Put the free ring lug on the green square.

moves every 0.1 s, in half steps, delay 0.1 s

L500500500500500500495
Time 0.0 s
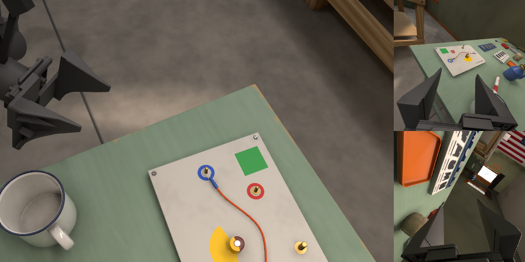C562 R511611153591531529497436577075 L471611317585535460466476409075

L508502497511508496500
L519506493529520491496
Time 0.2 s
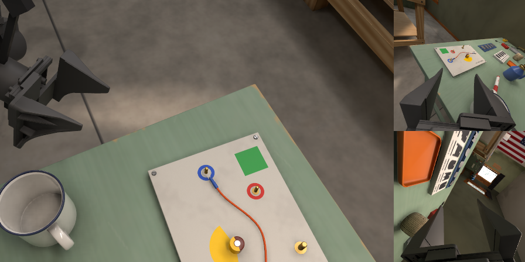C562 R511611153591531529497436577075 L471611317585535460466477409070

L532512488549534481500
L546518482567548474495
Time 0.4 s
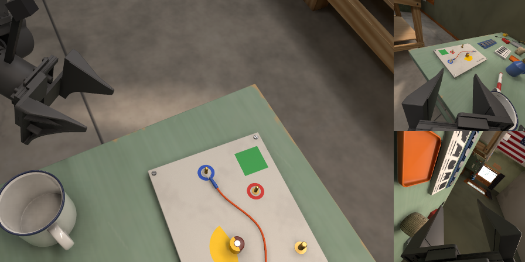C562 R511611153591531529497436577075 L473612316583536457459488410066

L553522479576556468500
L555520480579560466495
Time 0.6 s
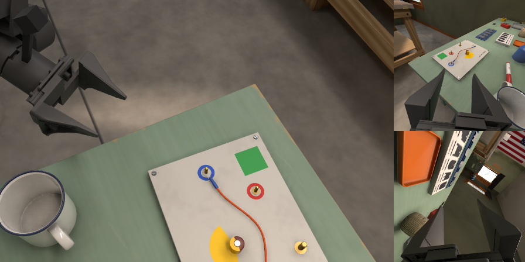C562 R511611153591531529497436577075 L478614315579539452444512418061

L553520480577560462500
L554520482574562461496
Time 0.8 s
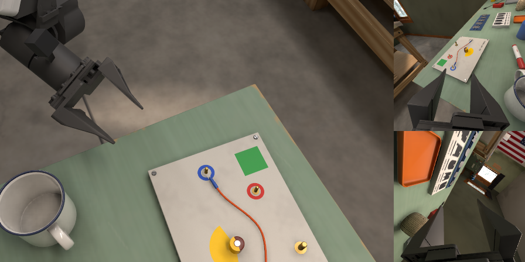C562 R511611153591531529497436577075 L483615313574543448433537436056

L554522482574564459500
L552524485572566457495
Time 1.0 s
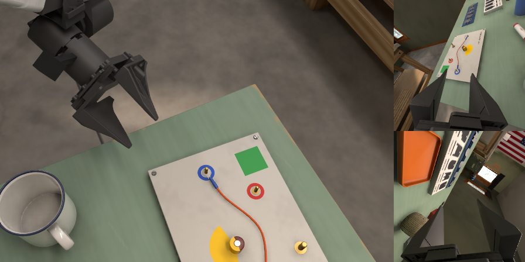C562 R511611153591531529497436577075 L488617311569546444429559461052

L550524485569566455500
L546524484567566454496
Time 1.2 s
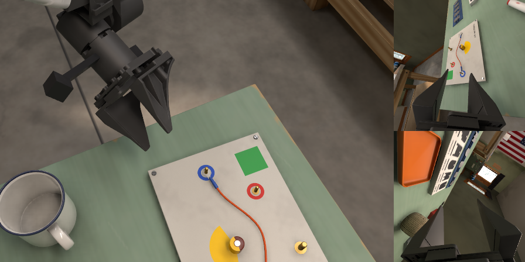C562 R511611153591531529497436577075 L492619309563550441433574491047

L544522484566568450500
L540522487564570448495
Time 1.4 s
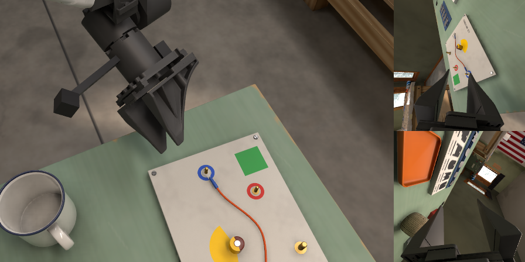C562 R511611153591531529497436577075 L496621308558553439447582521043

L539522489562570449500
L537522490560570449495
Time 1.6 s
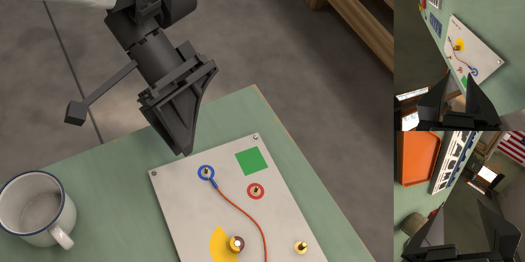C562 R511611153591531529497436577075 L500623307553557437469582548038

L535522490558572447500
L533522492556574448496
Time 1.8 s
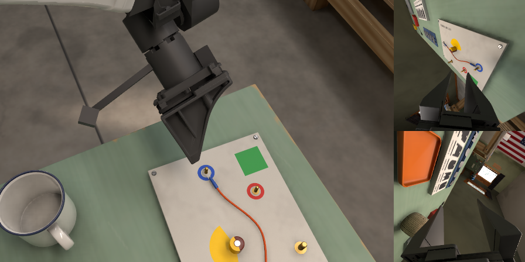C562 R511611153591531529497436577075 L504624306549560437496574567033

L529522493553574446500
L525522494552574446495
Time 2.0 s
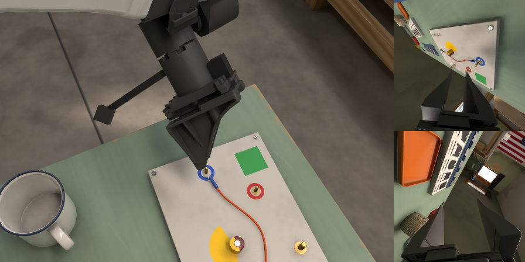C562 R511611153591531529497436577075 L507626305545563437525560576029

L521520492548572447500
L517516495544568450500
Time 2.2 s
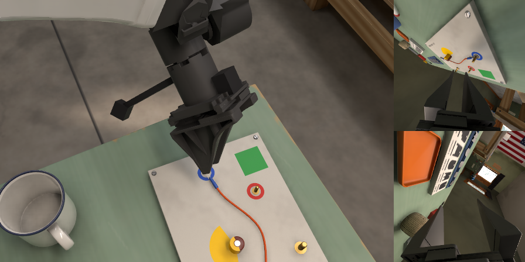C562 R511611153591531529497436577075 L509629304541566437552541575024

L511514496537558457500
L508512499530548464500
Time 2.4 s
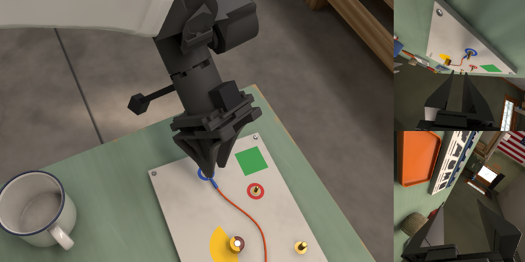C562 R511611153591531529497436577075 L510630303538568437572521566024

L504506501520532476500
hold
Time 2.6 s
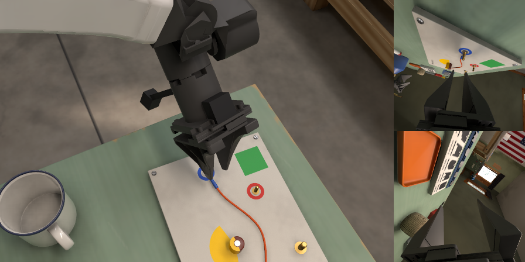C562 R511611153591531529497436577075 L511631303536569438582508556024

hold
hold
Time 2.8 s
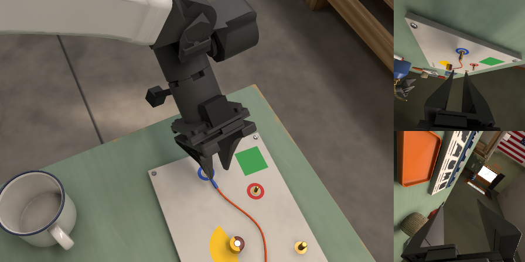C562 R511611153591531529497436577075 L511631303536570438584505554024

L500520498504500499493
L497536494506500501500
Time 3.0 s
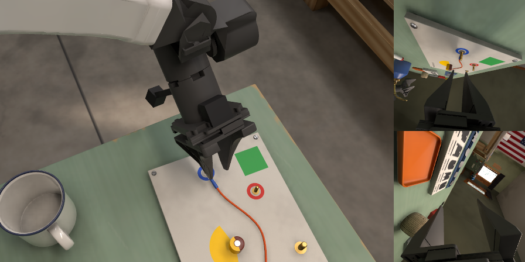C562 R511611153591531529497436577075 L511631303536570438584504554023

L497542494
L499534496504500501500
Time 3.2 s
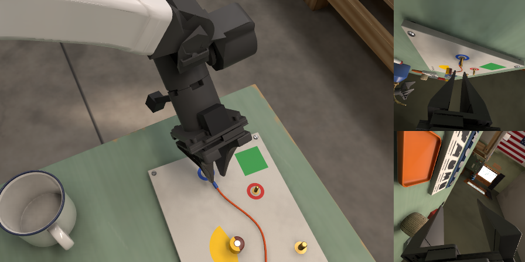C562 R511611153591531529497436577075 L511635303535571439584504554017

L502526498
L500520498
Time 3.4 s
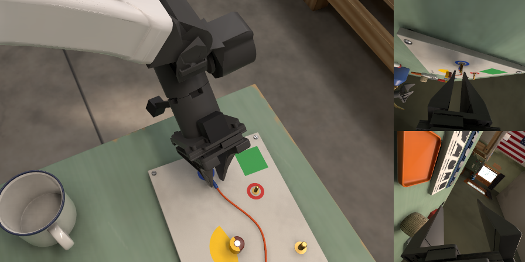C562 R511611153591531529497436577075 L511638302535571440584503553017

hold
hold
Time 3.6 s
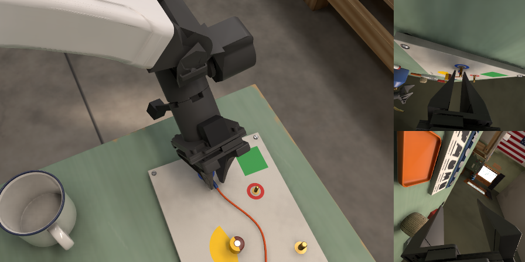C562 R511611153591531529497436577075 L511639302535572440584503553017

hold
L500504500500500502483
hold
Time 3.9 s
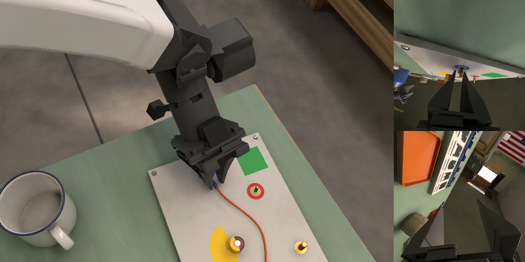C562 R511611153591531529497436577075 L511640302535572440584503553017

hold
hold
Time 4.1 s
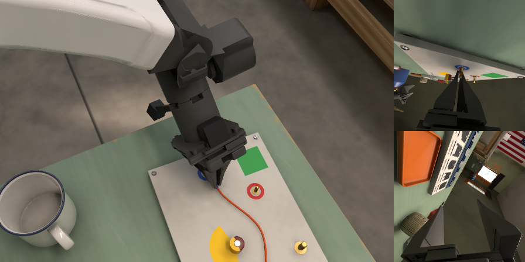C562 R511611153591531529497436577075 L511640302535572440585504553004

L500500502
L500494502
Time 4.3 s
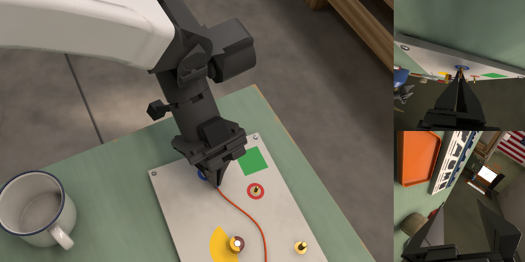C562 R511611153591531529497436577075 L511640302535572440585503553004

L500486502
L500478500
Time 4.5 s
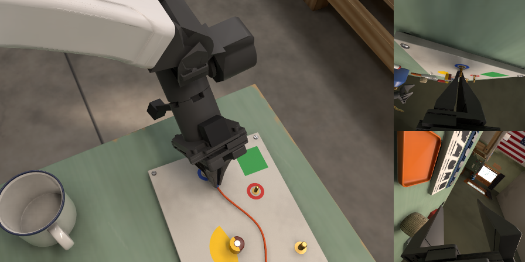C562 R511611153591531529497436577075 L511639302535572440585504553004

L500468500
L498464500
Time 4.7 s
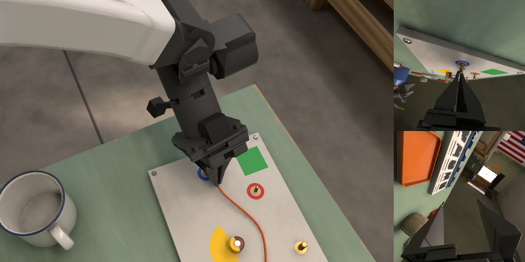C562 R511611153591531529497436577075 L511637302535572439585504553004

L498468500
hold
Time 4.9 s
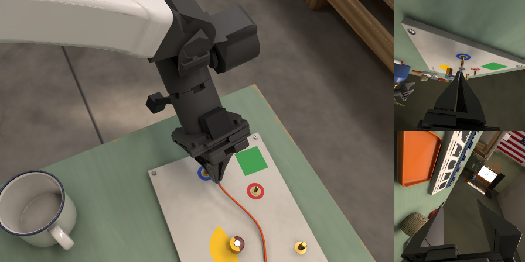C562 R511611153591531529497436577075 L511634302535572439585504553004

hold
hold
